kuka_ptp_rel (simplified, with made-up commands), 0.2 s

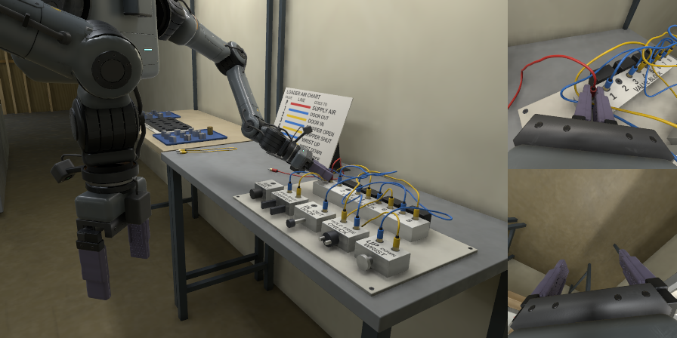R joints -34 98 8 136 -66 -14 136, 262 -383 157, 0 0 -100, 0 100 0, 94. L joints 44 67 -102 102 34 -35 -103, 516 386 72, 87 6 -49, 6 -100 0, 11. Torso joints 575. Base. Camera 549 -805 456, -21 93 -30, 97 23 1

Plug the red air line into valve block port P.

R: PTP_REL {A1 0.18, A2 -0.15, A3 -0.10, A4 0.02, A5 -0.16, A6 -0.02, A7 -0.04}
L: GRIP(0.0)
